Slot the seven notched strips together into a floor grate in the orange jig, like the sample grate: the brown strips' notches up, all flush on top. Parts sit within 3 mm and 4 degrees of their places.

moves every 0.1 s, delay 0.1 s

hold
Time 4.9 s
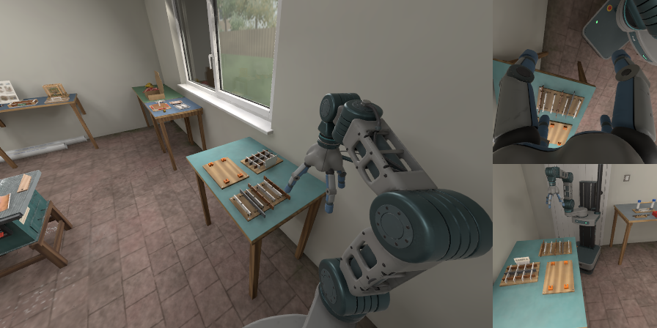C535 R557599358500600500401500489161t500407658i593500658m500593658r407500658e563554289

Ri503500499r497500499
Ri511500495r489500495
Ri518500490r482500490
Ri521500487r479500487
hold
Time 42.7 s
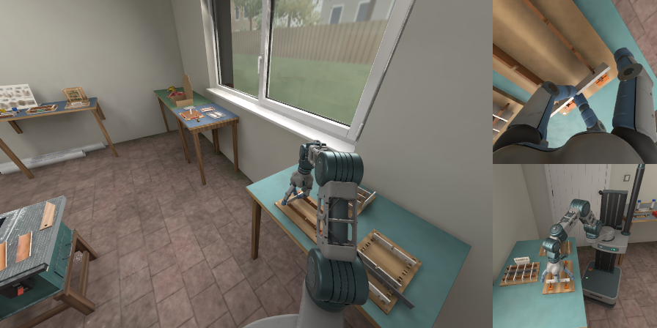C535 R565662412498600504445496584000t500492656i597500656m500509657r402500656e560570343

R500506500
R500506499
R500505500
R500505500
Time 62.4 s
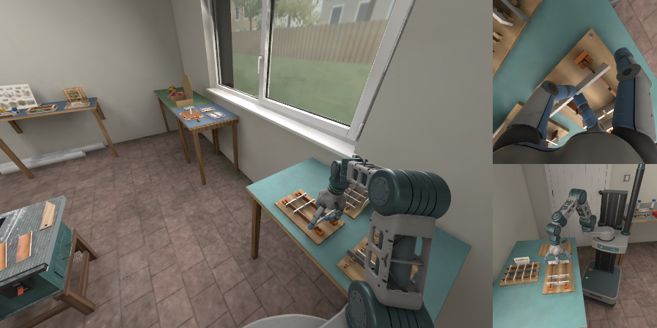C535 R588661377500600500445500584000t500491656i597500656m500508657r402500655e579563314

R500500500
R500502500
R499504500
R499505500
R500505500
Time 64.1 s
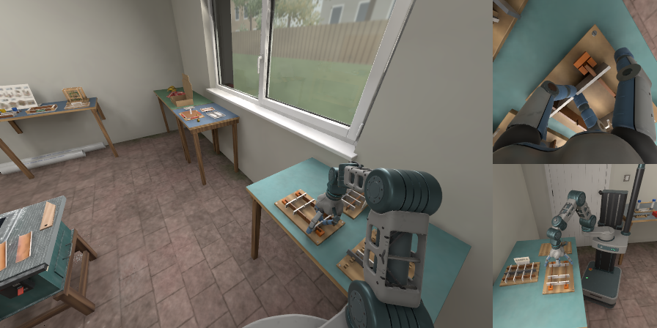C535 R588669378500600500445500584000t500491656i597500656m500508657r402500655e579565317

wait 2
Rt500511493m500482488
Rt500503499m500495498
Rt500498500m500502500
Rt500497500m500504500
Rt500497499
Rt500498500
Ri506500497m500502500r494500497
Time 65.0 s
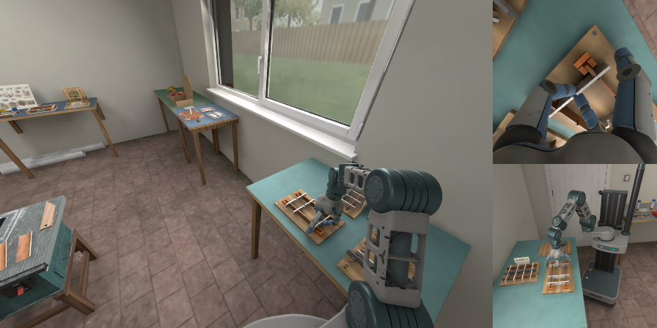C535 R588669377500600500445500584005t500488656i597500656m500512657r402500655e579565317

Rt500499501i515500492m500502500r486500492
R500497500t500499501i518500489r485500491
R500490499t500499501i517500488m500502501r486500491
R502482497501502500500i513500491r489500492
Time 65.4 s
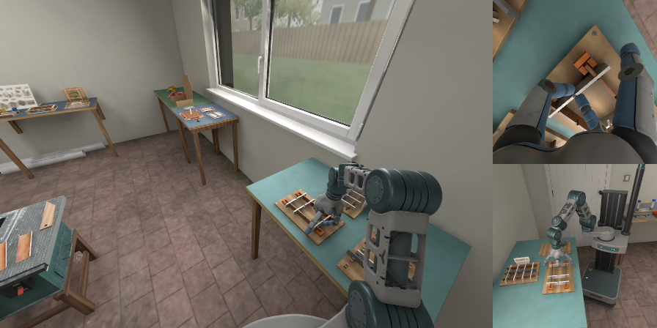C535 R588669377500600500445500584008t500486657i608500650m500514657r392500650e579565317

R507475489501507499500t500499500i510500492r491500494
R513474480501513498500r493500495
R517480473501521496500r494500495
R519488469501526495500i502500498
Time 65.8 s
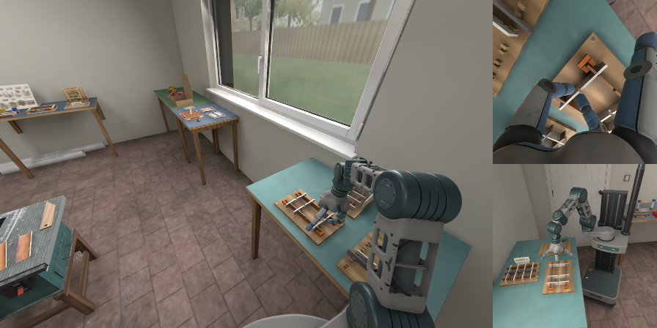C535 R591659373502600502454499589011t500485657i622500640m500515658r380500641e579561309

R521493467501529494500
R522495466501530494500e501495474
R522497467500530493500e502496478
R522498467499529493500
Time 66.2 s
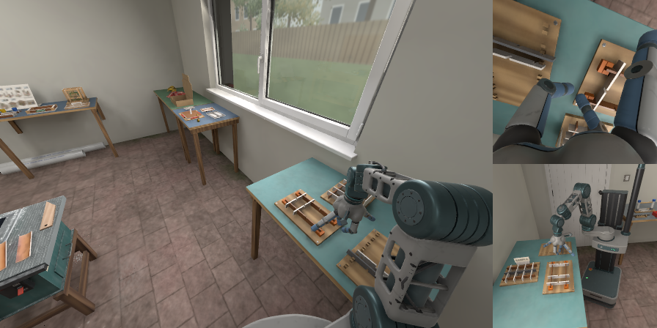C535 R599656361509600502488499599011t500485657i624500638m500515658r376500639e579557296

R521499467498529494500
R521500467497529494500
R523500466497529494500
R522500467496529495500
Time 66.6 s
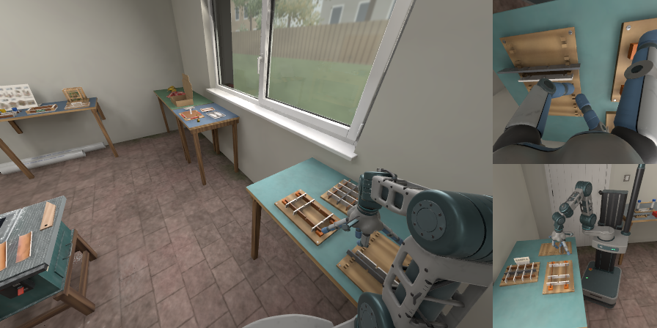C535 R608655347518598495531499595011t500485657i624500638m500515658r376500638e579556290

R522500467496530495500
R522501468495528495500
R520503470496524496500
R517504475497518497500
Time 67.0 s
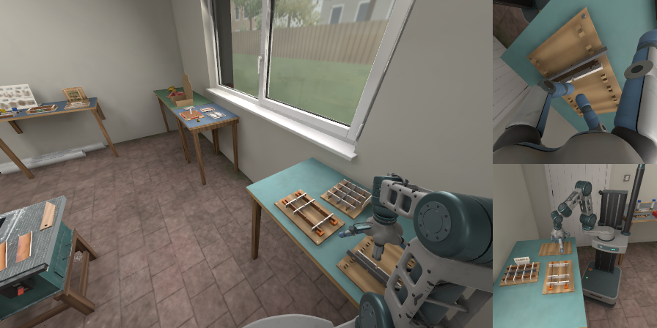C535 R619655330520596479572500569011t500485657i624500638m500515658r376500638e581556289

R512506482498510499500
R508507489498504500500
R504505495
R501502499500500499500
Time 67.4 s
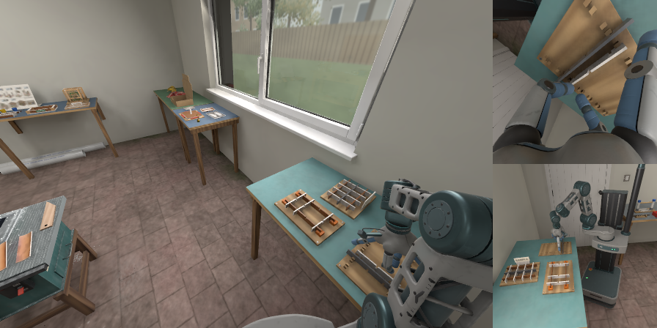C535 R624657322517595473583501555011t500485657i624500638m500515658r376500638e583556289

hold
R499500500500500500500
hold
hold
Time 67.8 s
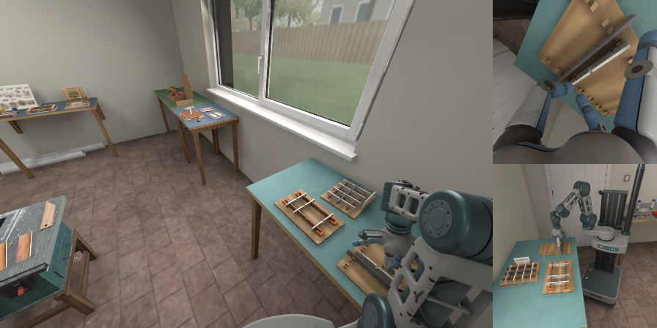C535 R625658321518595473583500555011t500485657i624500638m500515658r376500638e583556289

R499503500
R499508500
R499513500
R499515500
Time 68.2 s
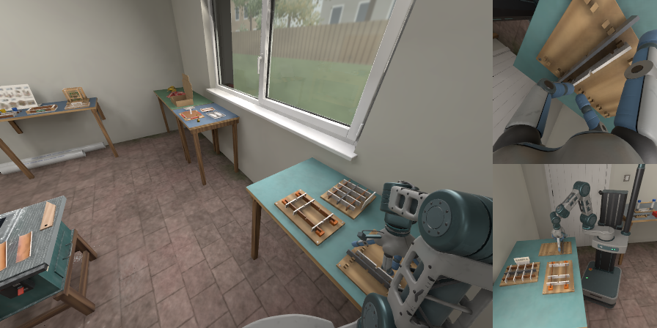C535 R624660321518594473584500555011t500485657i624500638m500515658r376500638e584557290

R499513500500501500500
R500509500
R503504496
R506501491
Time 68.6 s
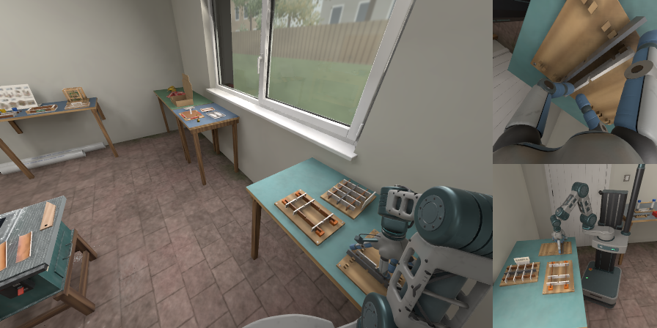C535 R624665321518594472584500554011t500485657i624500638m500515658r376500638e585558293

R510498484
R513498479
R515498477
R515498478
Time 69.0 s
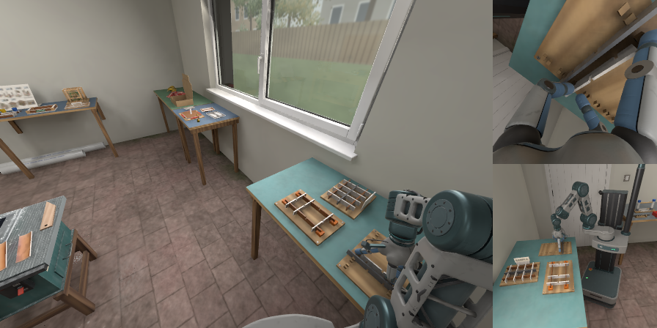C535 R628665315517595472584500554011t500485657i625500638m500515658r376500638e586557289

R512498481
R510498485e503501487
R507498490
R504499493
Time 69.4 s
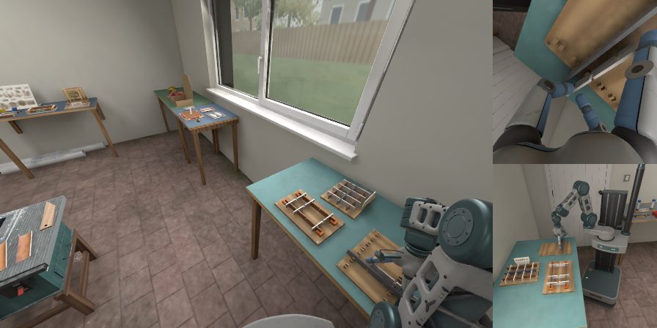C535 R633664308517595473584500554011t500485657i625500638m500515658r376500638e588557283

R501498498
R500496501
R501492499
R503489495502500501500
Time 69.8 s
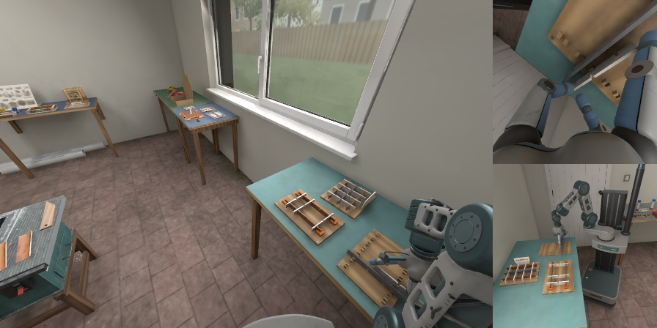C535 R634663306518595472584500554011t500485657i625500638m500515658r376500638e588557282

R507491490507500504500
R509496486513500508500
R510500486515500510500
R509502487515500510500
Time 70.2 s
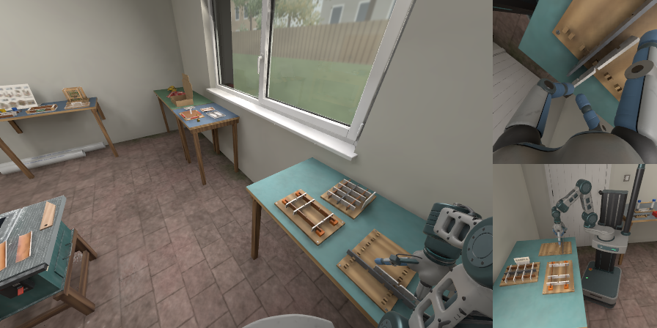C535 R637660302512598482584500555011t500485657i625500638m500515658r376500638e587555273

R506505492512500508500
R503506495508500505500
R501504499504500502500
R500501500502500501500
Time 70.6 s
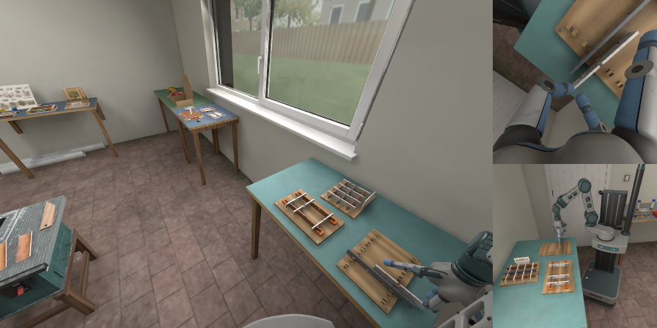C535 R639661299501600498584500555011t500485657i625500638m500515658r376500638e590556265

hold
hold
hold
R500507501500499500500
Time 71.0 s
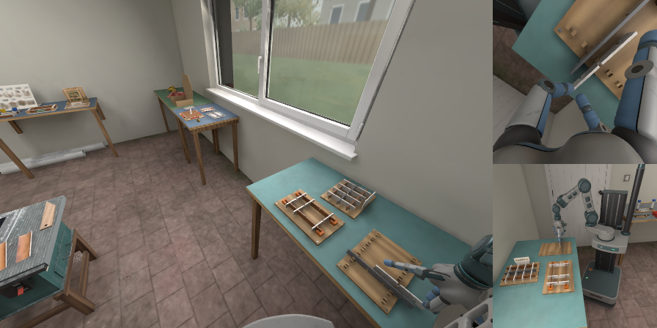C535 R639662299500600500584500555011t500485657i625500638m500515658r376500638e590556265

R500513502
R500515502
R500513500
R500510499
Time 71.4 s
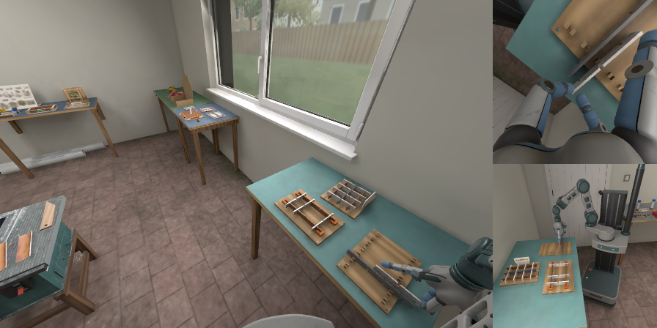C535 R639666300500600500583500555011t500485657i625500638m500515658r376500638e593557267

R500507500
hold
R500501500
hold
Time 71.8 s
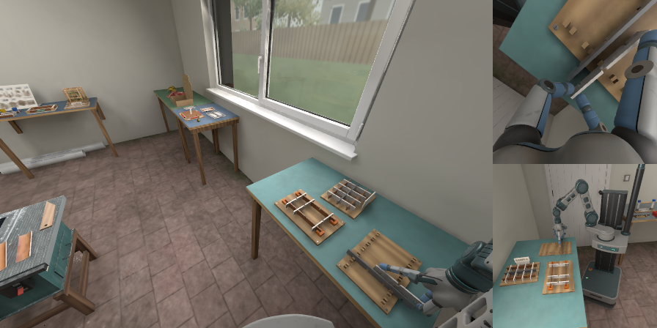C535 R639669299500600500583500555011t500485657i625500638m500515658r376500638e594557268

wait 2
Rt500505500m500495500
hold
Rm500494500
Rt500505500m500494500
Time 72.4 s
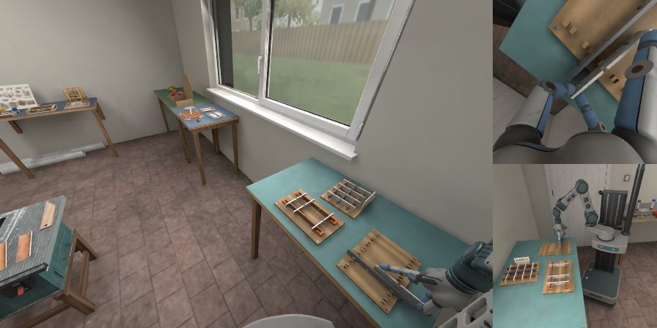C535 R639669299500600500583500555005t500488657i625500638m500512658r376500638e594557268

Rt500504498i499500501m500493496
Rt500513492i497500503m500480487r503500502
Rt500521485i493500506m500468475r506500505
Rt500522484i493500506m500466473r507500506
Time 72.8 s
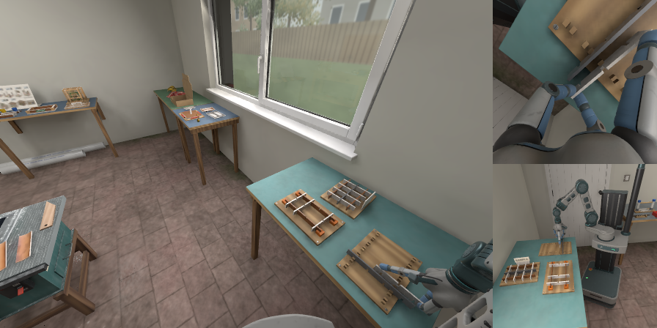C535 R639669299500600500583500555000t500491657i624500638m500510658r377500639e594557268

Rt500522485i493500506m500466473r507500505
Rt500520487i504500496r494500494
Ri505500495r493500494
Ri505500496r491500492
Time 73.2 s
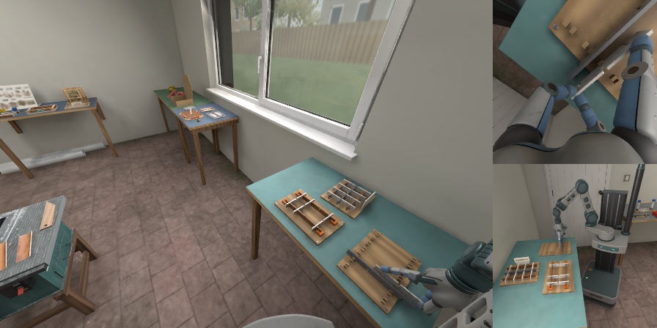C535 R639669299500600500583500555000t500492656i617500644m500509657r384500644e594557268

Ri505500495
Ri504500496
hold
Ri503500496
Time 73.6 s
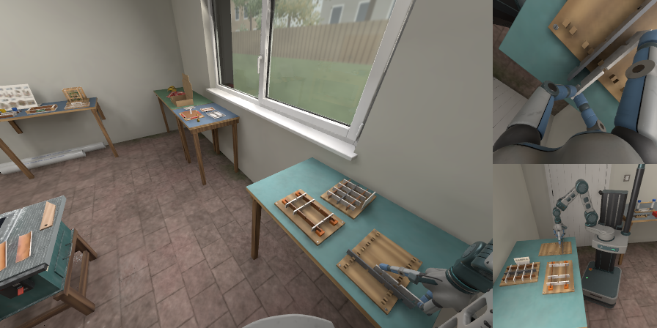C535 R639669299500600500583500555000t500491656i625500637m500509657r374500636e594557268

hold
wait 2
R499492500
R498484502
R490477510499501500500
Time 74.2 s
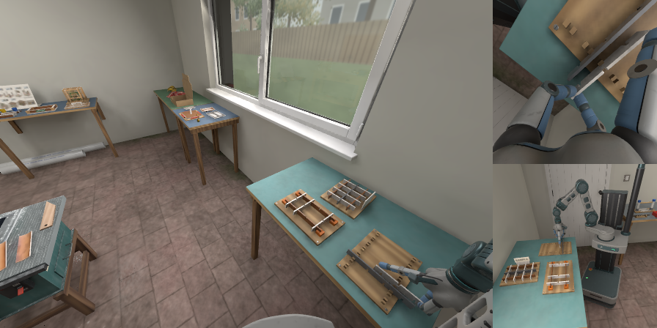C535 R639668299500600500583500555000t500491656i628500634m500509657r374500636e593557267

R481476521499503500500
R471480533500511500500
R463487540500520500500e485497508
R459492544500525501500
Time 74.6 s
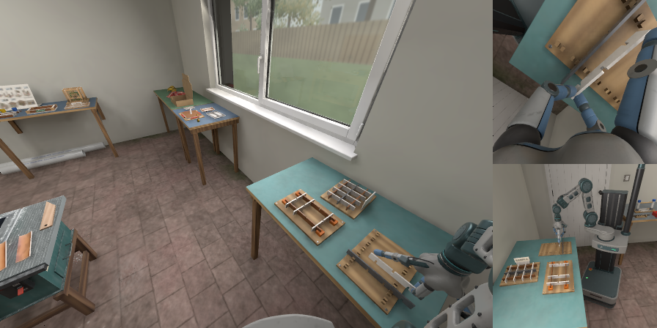C535 R632659308501600500587500549000t500491656i628500634m500509657r374500636e586555267

R459495545501528501500
R459497546501529500500
R459498545501529500500
R459498544501529501500
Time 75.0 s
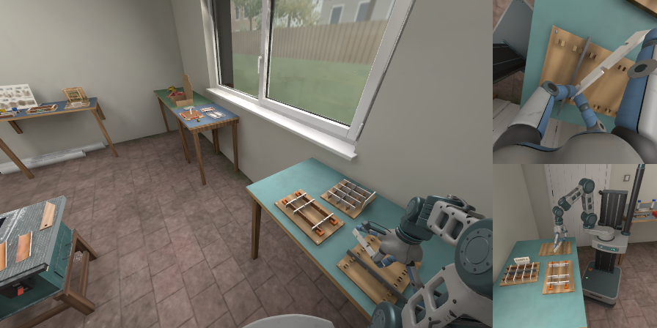C535 R617656324500600500599500517000t500491656i628500634m500509657r374500636e581554274

R459499545501529501500
R459500545501529500500
R459500545501530500500
R459500545501530500500
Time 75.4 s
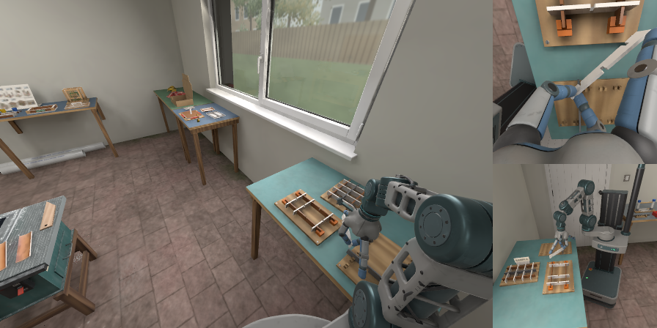C535 R597656346501600501595499469000t500491656i628500634m500509657r374500636e576554286

R459501546501529500500
R458502546501529500500e487504538
R459502544501528500500
R465504538501521500500
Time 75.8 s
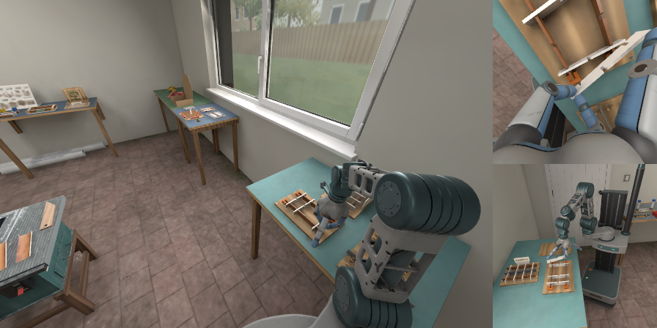C535 R580656365501600501573499432000t500491656i628500634m500509657r374500636e571555302

R472507532501514499500
R482510520501508499500
R491511510501503500500
R497507503
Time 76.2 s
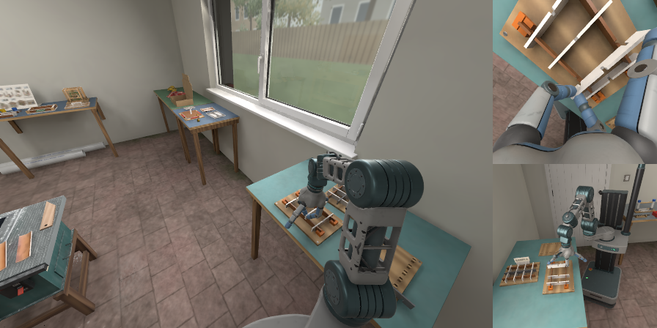C535 R567659379502600501555499417000t500491656i628500634m500509657r374500636e565558316

hold
hold
hold
R500500500
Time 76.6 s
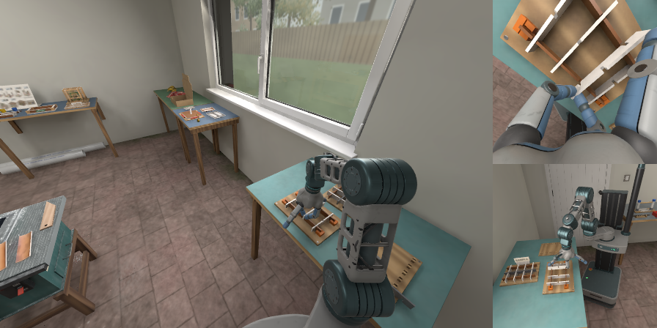C535 R566661380502600501555500416000t500491656i628500634m500509657r374500636e564558317

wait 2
R500501500499500499500
R500503501497500497500
R499505502496500497500
R499505502
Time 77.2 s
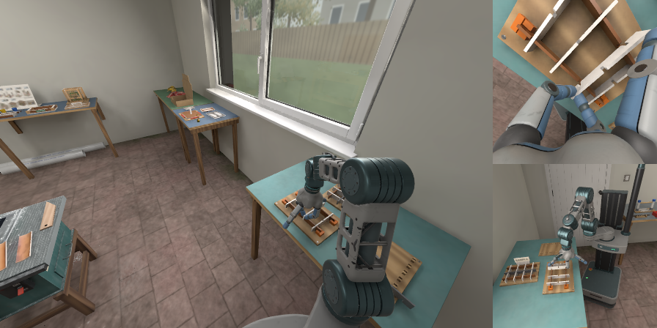C535 R566662380504600499555497416000t500491656i628500634m500509657r374500636e563559319

R500505500
R500505499
R500506499
R500506500
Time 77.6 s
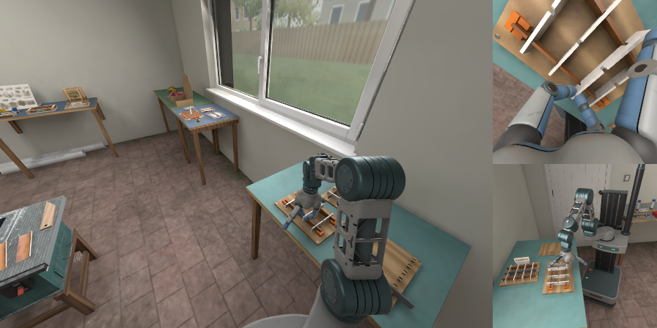C535 R566664380505600497555495417000t500491656i628500634m500509657r374500636e563560321

R500506500
R500506500
R500505500
R500505501
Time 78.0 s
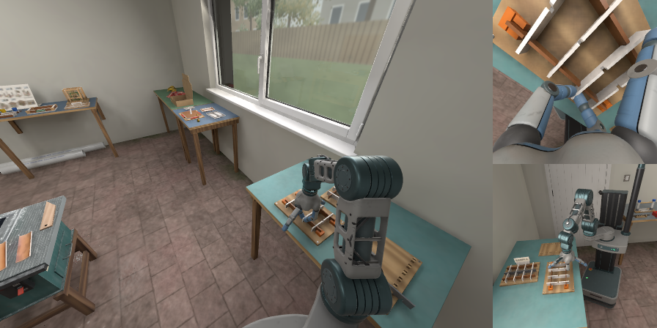C535 R566667380505600497555495417000t500491656i628500634m500509657r374500636e563560323

R500505500
R500504500
hold
hold
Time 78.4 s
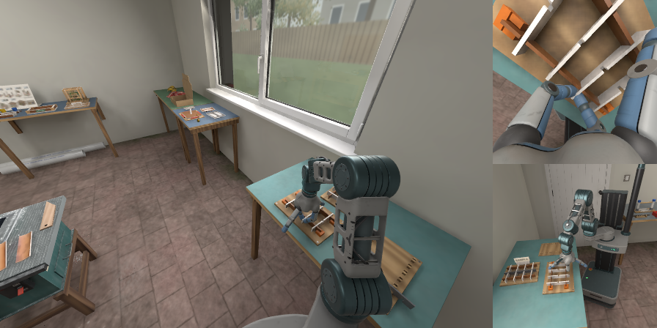C535 R566669380505600497555495417000t500492656i628500634m500509657r374500636e563561324

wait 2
Rt500513492m500477484
R500501500t500503498m500494497
Rt500498500m500502500
Rt500497500m500504500
Rt500497500
hold
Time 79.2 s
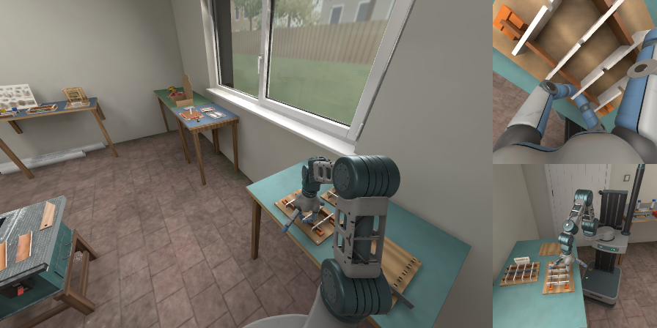C535 R566669380505600497555495417004t500489656i628500634m500512657r374500636e563561324

Ri500500501m500502500
Rt500499500i498500502m500502500r501500501
R500497500t500499501i497500503
R501490499t500498501i497500503r501500502
R504484495500499500500
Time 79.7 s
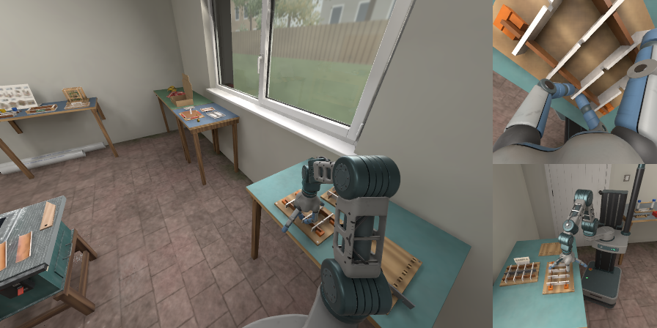C535 R566668380505600497555495417009t500486657i626500636m500514657r375500637e563561324

R513481485500495500500
R521482475500488500500i499500501
R527487468500480501500
R529493466500473501500
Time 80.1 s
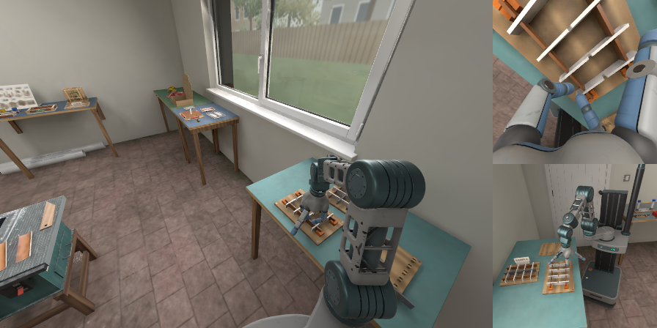C535 R573661372505600498565495424011t500485657i625500638m500514657r375500638e565558315

R530496466500470501500
R529497465499470501500
R529498465499470501500e517498467
R530499465499470501500
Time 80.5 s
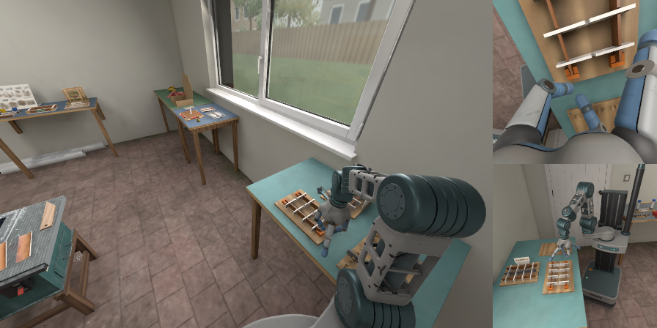C535 R585659358504600500591496458011t500485657i624500638m500515657r375500638e571555299

R531499465499470501500
R530499466499470501500
R529500465499470501500
R530500465499470501500
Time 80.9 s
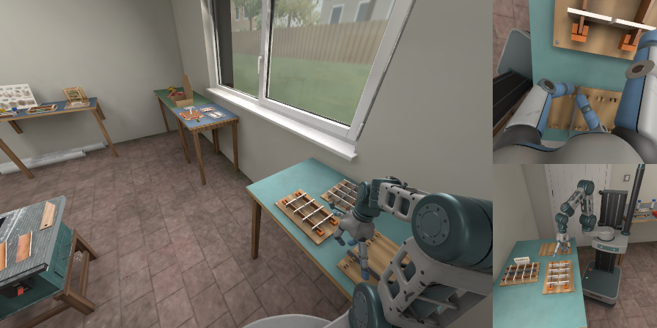C535 R598659343502600501600498502011t500485657i624500638m500515657r375500638e577554286

R530501465499470501500
R529502466499472501500
R527502469499476501500
R523504474499482500500
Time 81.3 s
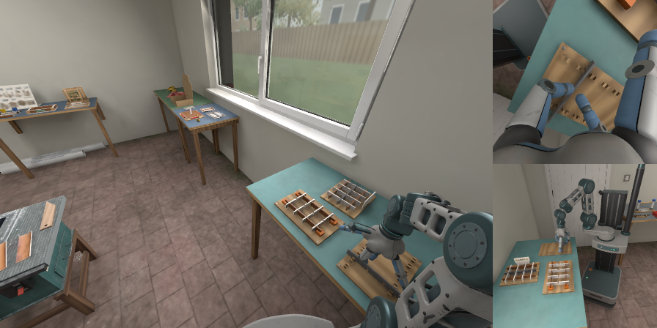C535 R609659330500600501592499539011t500485657i624500638m500515657r375500638e580554276

R516507482499490500500
R509507489499496500500
R504504496
hold
